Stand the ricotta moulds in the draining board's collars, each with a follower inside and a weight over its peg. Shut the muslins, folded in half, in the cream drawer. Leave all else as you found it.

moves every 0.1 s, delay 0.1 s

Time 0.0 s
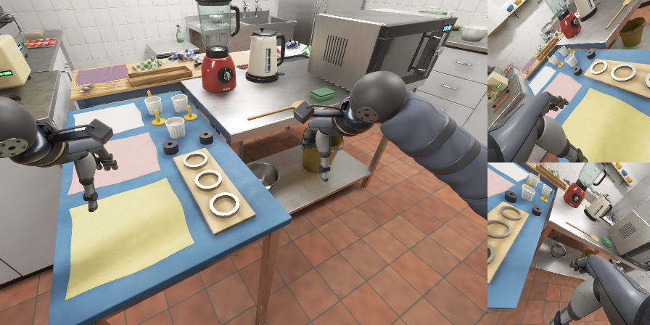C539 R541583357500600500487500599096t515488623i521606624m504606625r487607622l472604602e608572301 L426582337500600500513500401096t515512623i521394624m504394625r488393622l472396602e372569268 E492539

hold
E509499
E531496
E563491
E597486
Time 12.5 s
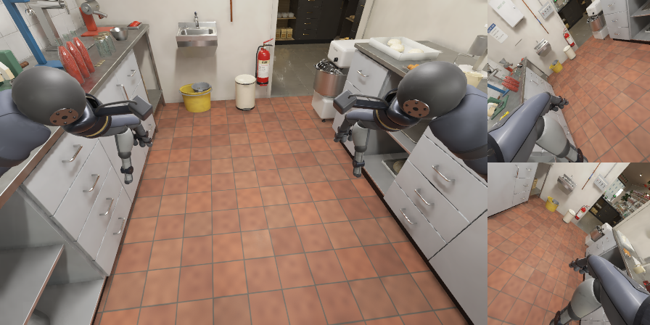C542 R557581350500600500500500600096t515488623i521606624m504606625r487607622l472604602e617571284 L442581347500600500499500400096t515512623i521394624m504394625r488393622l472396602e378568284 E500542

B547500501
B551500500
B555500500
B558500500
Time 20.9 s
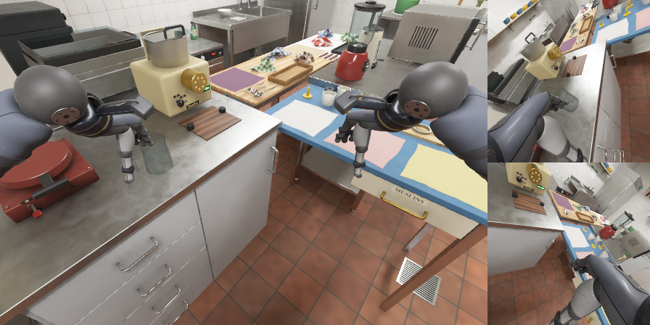C542 R558582350500600500501500600096t515488623i521606624m504606625r487607622l472604602e618571285 L442581347500600500499500400096t515512623i521394624m504394625r488393622l472396602e378568286 E500542

R500499499 B537497435
B536497436
B534497440
B533498443
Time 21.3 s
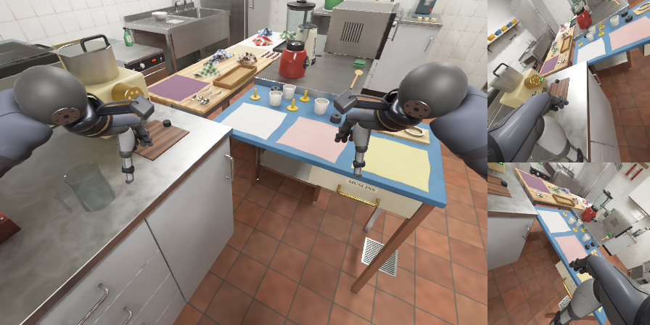C542 R558582350500600500501500600096t515488623i521606624m504606625r487607622l472604602e616571287 L442581347500600500499500400096t515512623i521394624m504394625r488393622l472396602e377568281 E500542

B532498446
B530498448
L499500499 B529498451
R500500499 B527499455
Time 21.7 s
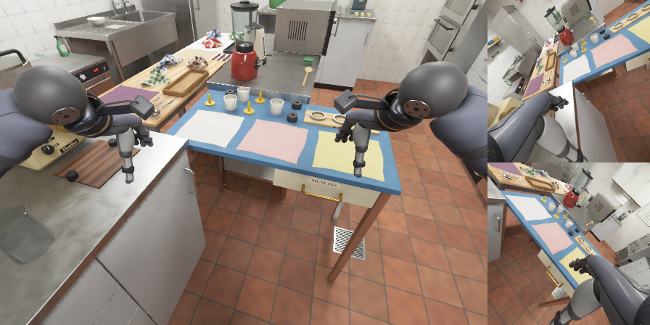C542 R558582350500600500501500600096t515488623i521606624m504606625r487607622l472604602e616571287 L442581347500600500499500400096t515512623i521394624m504394625r488393622l472396602e377568282 E500542

B525499459
B523499461
R499499499 B522499462
B520499465
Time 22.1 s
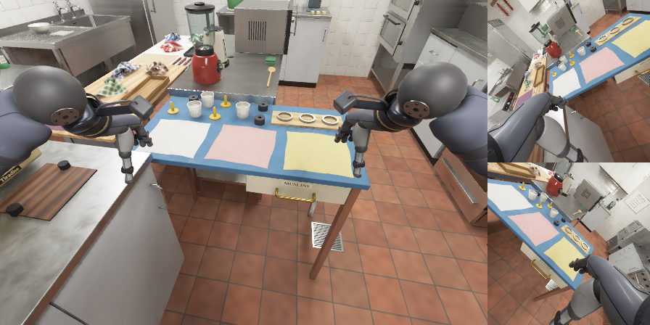C542 R558582350500600500501500600096t515488623i521606624m504606625r487607622l472604602e616571286 L442582347500600500499500400096t515512623i521394624m504394625r488393622l472396602e377568283 E500542

B518499469
B517500472
B515500475
B512500477
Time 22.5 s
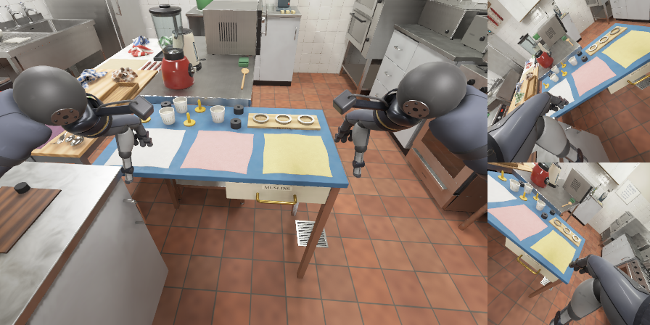C542 R558582350500600500501500600096t515488623i521606624m504606625r487607622l472604602e617571286 L442581347500600500499500400096t515512623i521394624m504394625r488393622l472396602e378568286 E500542

B510500480
B509500483
R499499500 L499499499 B507500486
R499500500500499500500 B504500489
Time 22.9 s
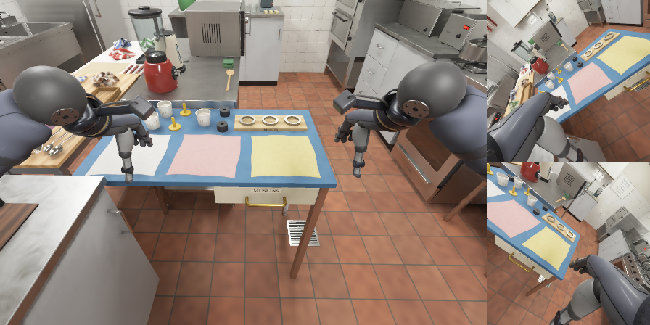C542 R558582350500600500501500600096t515488623i521606624m504606625r487607622l472604602e617571286 L442581347500600500499500400096t515512623i521394624m504394625r488393622l472396602e378568285 E500542

L499500499 B502500493
hold
R500499499
hold
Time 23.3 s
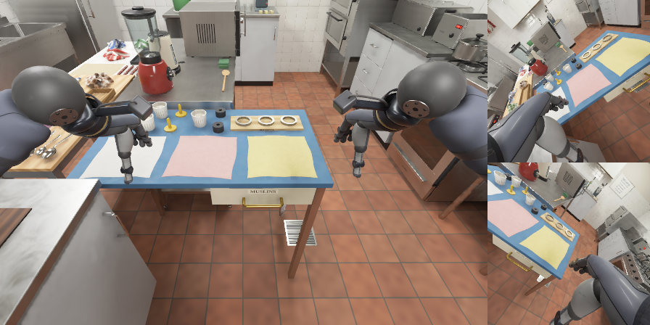C542 R557582350500600500500500600096t515488623i521606624m504606625r487607622l472604602e617571286 L442581347500600500499500400096t515512623i521394624m504394625r488393622l472396602e378568286 E500542

hold
hold
hold
hold
B502500502
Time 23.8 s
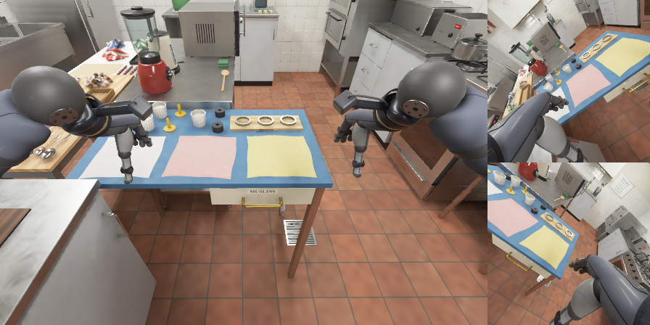C542 R557582350500600500500500600096t515488623i521606624m504606625r487607622l472604602e617571286 L442581347500600500499500400096t515512623i521394624m504394625r488393622l472396602e378568286 E500542

B510500511
B523501525
L499502503 B536501542
R497503506 L497503505 B547503555
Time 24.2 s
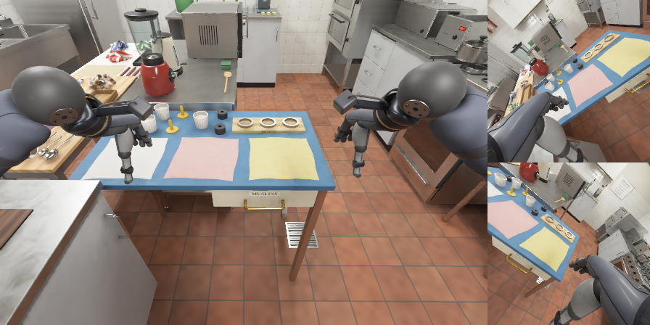C542 R557581351500600501500499600096t515488623i521606624m504606625r487607622l472604602e615571292 L441581347500600501499501400096t515512623i521394624m504394625r488393622l472396602e376568288 E500542

B556504564
B562505570
R498499501 L498500500 B564505570
B563505568
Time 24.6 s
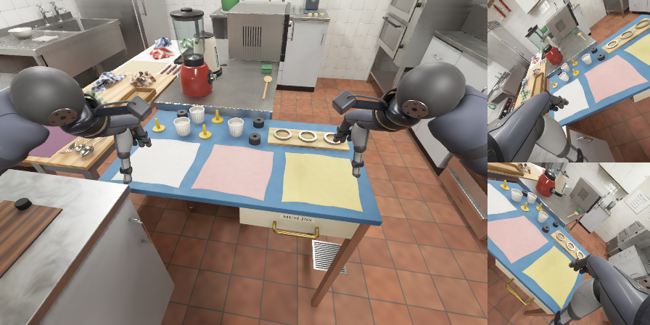C542 R557582350500600500500500600096t515488623i521606624m504606625r487607622l472604602e617571286 L441581346500600500499500400096t515512623i521394624m504394625r488393622l472396602e377568285 E500542

B559504562
B551504554
B541503544
B530502530
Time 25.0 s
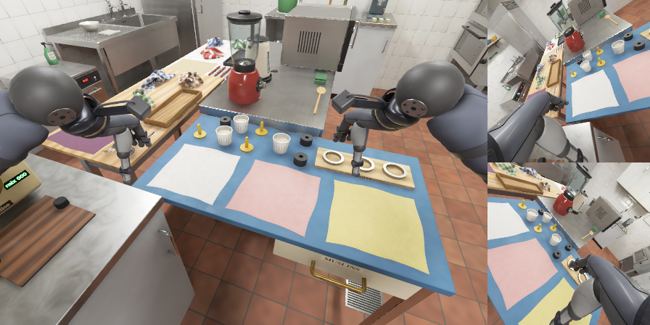C542 R557582350500600499500501600096t515488623i521606624m504606625r487607622l472604602e617571285 L441582346500600500499500400096t515512623i521394624m504394625r488393622l472396602e378568284 E500542

R501498495 L501498496 B517502514
R504499495 L503498497 B508501501
L504498497 B511501488
B524501475
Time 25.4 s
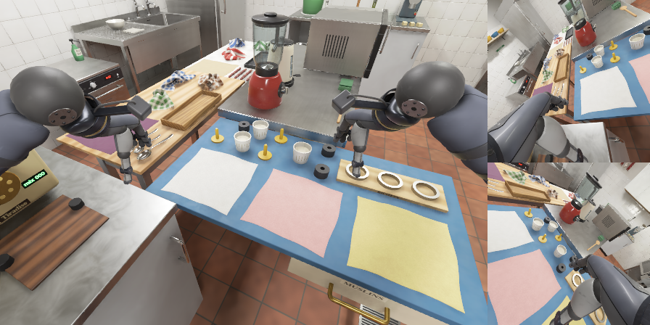C542 R557582350500600499500501600096t515488623i521606624m504606625r487607622l472604602e617571285 L441582346500600500499500400096t515512623i521394624m504394625r488393622l472396602e378568285 E500542

B537500463
R500504508 L500504509 B548499450
L502503507 B556498442
R503501501 B562497437
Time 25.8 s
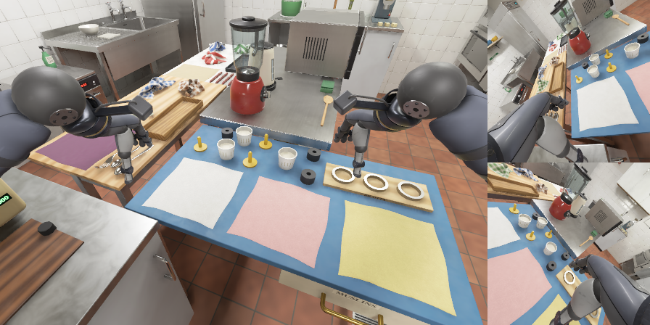C542 R558581350500600500500500600096t515488623i521606624m504606625r487607622l472604602e618571286 L442581347500600500499500400096t515512623i521394624m504394625r488393622l472396602e379568286 E500542

B564497435
B564497435
R500500500 B561497438
B555497443
